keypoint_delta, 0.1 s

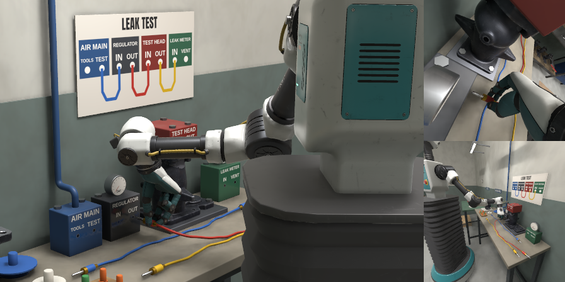R -130 558 1574, -16 97 -20, 72 25 64, 7, tips 15 33 125, 24 55 127, 6 54 125, -10 42 56, -22 41 51. Base. Camera 1411, 0 22 97, 100 -1 0

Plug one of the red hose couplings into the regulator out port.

R501500499504501505494498496t508550470i493473485m499478486r500500500l500500500 B500500500
